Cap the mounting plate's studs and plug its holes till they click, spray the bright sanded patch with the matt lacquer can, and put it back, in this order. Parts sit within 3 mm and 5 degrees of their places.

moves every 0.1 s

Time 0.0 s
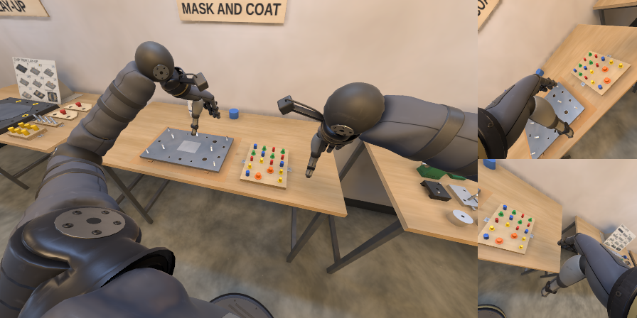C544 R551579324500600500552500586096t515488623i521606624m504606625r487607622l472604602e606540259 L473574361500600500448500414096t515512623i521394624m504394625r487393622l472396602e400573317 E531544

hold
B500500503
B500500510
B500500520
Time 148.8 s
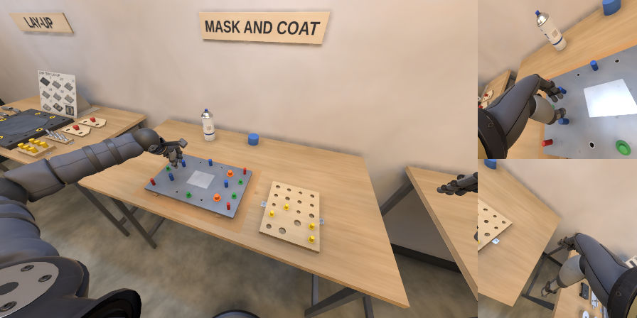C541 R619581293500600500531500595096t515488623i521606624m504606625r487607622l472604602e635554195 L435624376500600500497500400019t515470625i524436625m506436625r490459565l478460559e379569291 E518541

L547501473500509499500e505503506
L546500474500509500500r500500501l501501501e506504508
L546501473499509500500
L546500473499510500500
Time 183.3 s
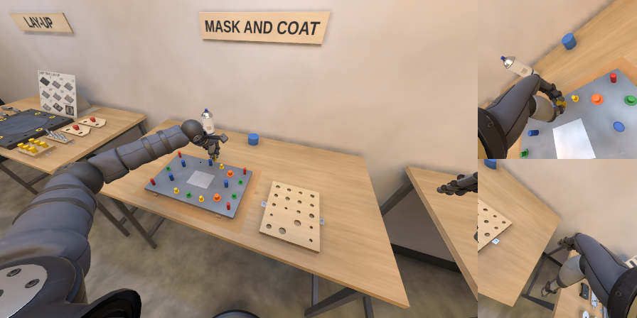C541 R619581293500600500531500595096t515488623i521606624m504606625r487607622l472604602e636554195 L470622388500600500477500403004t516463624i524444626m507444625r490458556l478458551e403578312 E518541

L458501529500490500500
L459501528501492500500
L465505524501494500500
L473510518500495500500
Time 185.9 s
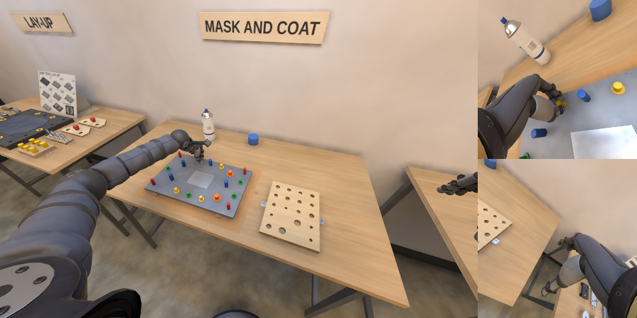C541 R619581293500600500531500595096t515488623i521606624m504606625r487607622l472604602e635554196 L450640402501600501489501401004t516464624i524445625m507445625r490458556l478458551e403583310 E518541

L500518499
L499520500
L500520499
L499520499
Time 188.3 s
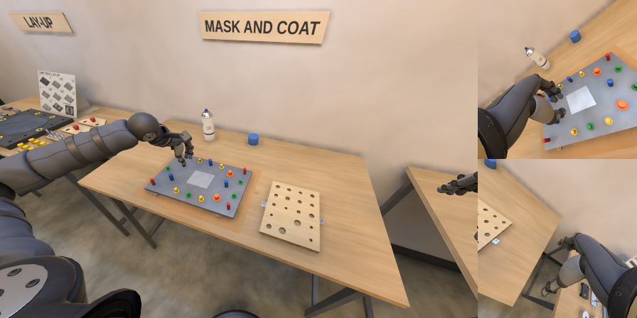C541 R619581293500600500531500595096t515488623i521606624m504606625r487607622l472604602e636554195 L450603359500600501474501403019t515470624i524436625m506437625r490460566l479460559e378564290 E518541

L499483456499505500500
L500484461499504499500
L500489472
L500493483499501500500
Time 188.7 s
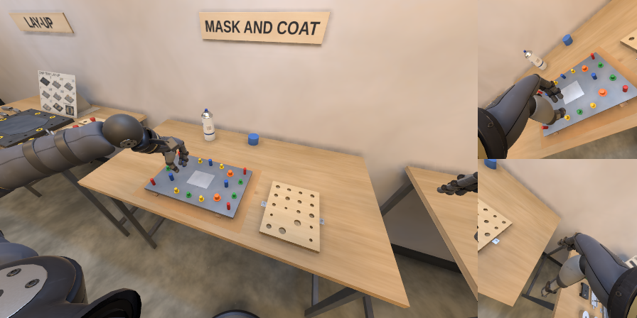C541 R619580293500600500531500595096t515488623i521606624m504606625r487607622l472604602e636554195 L450598346501600501470501405019t515470624i524436625m506437625r490460566l478461560e373558281 E518541

L500497493
L500500498
hold
hold
hold
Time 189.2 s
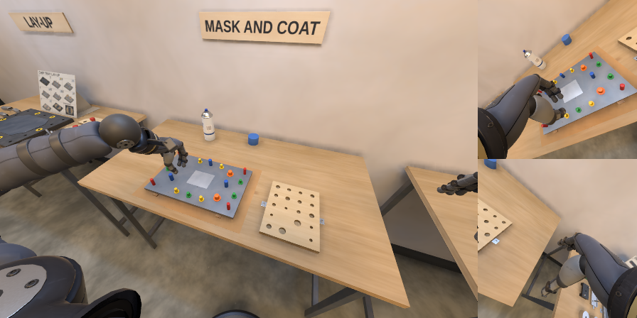C541 R619581293500600500531500595096t515488623i521606624m504606625r487607622l472604602e636554195 L449597344500600500469500405019t515470624i524436625m506437625r490460566l478461560e372558280 E518541

Lt500504501i500494502m500497501r500500501
Lt500517502i500480503m500486503r500502512l501501504
Lt500531501i498468501m499472503r499492537l501499525
Lt500536498i497466497m498470501r496459554l497476546
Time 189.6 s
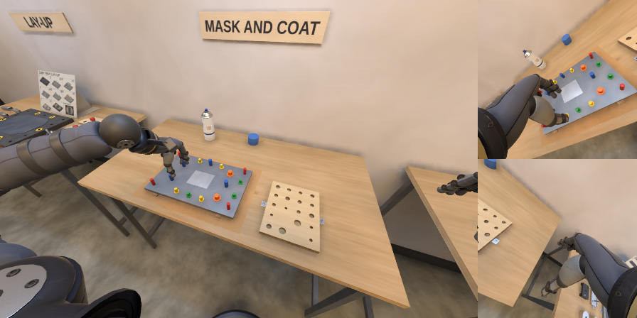C541 R619581293500600500531500595096t515488623i521606624m504606625r487607622l472604602e636554195 L449597344500600500469500405062t515492627i523411628m506417628r489460591l480464575e372558280 E518541

Lt500527497i497476496m498472498r498432542l492442540
Lm499482497r499448520l492437518
Lr500473501l497460499
Lr500489498l500483493
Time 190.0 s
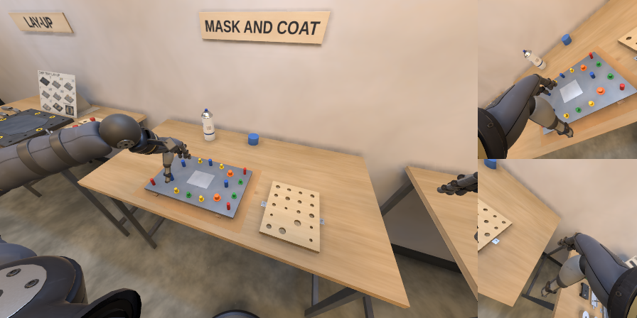C541 R619581293500600500531500595096t515488623i521606624m504606625r487607622l472604602e636554195 L449597344500600500469500405096t515512623i521395624m504395625r488400623l472401605e372558280 E518541

hold
Rt517509502i501507497m500503500r500501500
Rt548539497i502520490m500516497r499508497l499502499
Rt560569479i504529482m500529491r498521491l496506496
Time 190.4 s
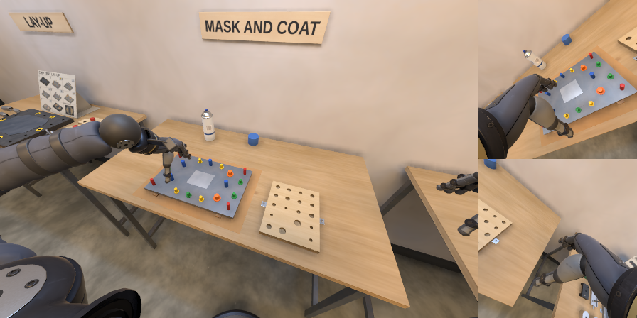C541 R619581293500600500531500595094t547507624i522617619m504616624r487611620l471605602e636554195 L449597344500600500469500405096t515512623i521395625m504394625r487394622l472396602e372558280 E518541

Rt539589459i505531476m500538481r496526486l492512490
Rt500581455m500530481r496527481l491514487
Rt482552469m501516488r497517486l492514486
Rt483523487i500503496m501505495r499506495l495507493
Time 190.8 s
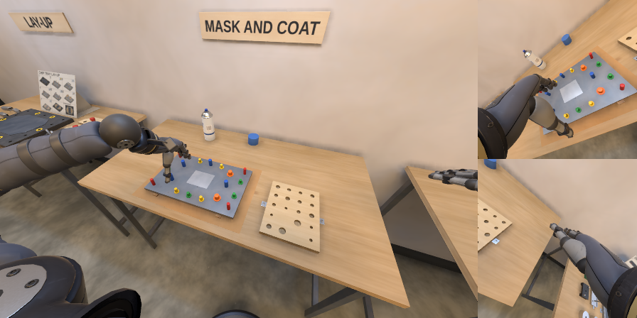C541 R619581293500600500531500595032t565598577i526639602m504651605r483641601l462619590e636554195 L449597344500600500469500405096t515512623i521395625m504394625r487394622l472396602e372558280 E518541

Rt492504499i497493507m500493506r500498502
Rt494488509i491464523m499460520r501475516l499495504
Rt488473513i492431525m500411506r504426512l505460517
Rt477460509i495421514m502405469r506406477l514427500
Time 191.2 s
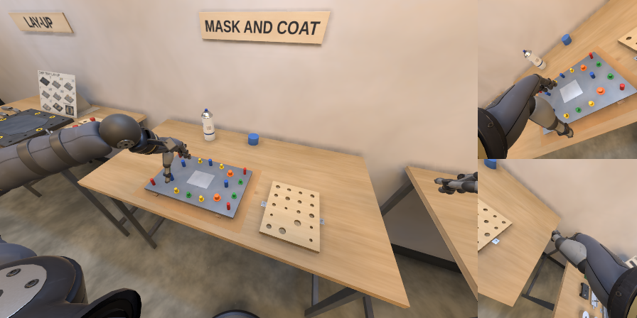C541 R619581293500600500531500595000t552584587i517591628m504585623r485591620l464598603e636554195 L449597344500600500469500405096t515512623i521395625m504394625r487394622l472396602e372558280 E518541

Rt468457496i498447502m502436451r506428450l516428468
Rt475469493m502478461r503470453l506457456
Ri500495499r501496478l505489471
Rt494493498i500496499r500500493l503500490
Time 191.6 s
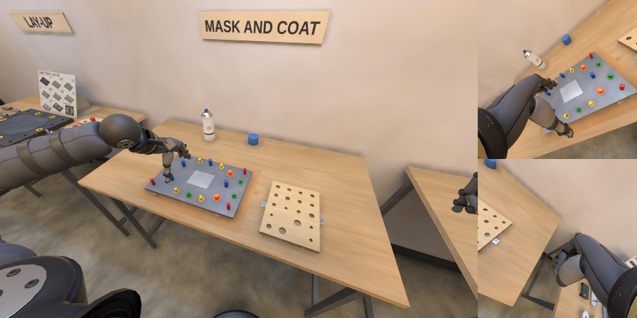C541 R619581293500600500531500595000t524548582i517554626m506544575r490540568l477538563e636554195 L449597344500600500469500405096t515512623i521395625m504394625r487394622l472396602e372558280 E518541

Rt497496498i500496499l501501496
Ri501495499
B506500502
B518500508
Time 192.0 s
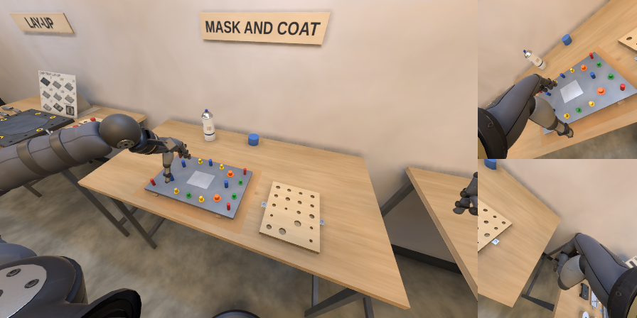C541 R619580293500600500531500595000t521544580i518548625m506543575r490540566l477539560e636554195 L450597344500600500469500405096t515512623i521395625m504394625r487394622l472396602e372558280 E518541

B534500515
B546501521
R501503508 B554501524
B555501524
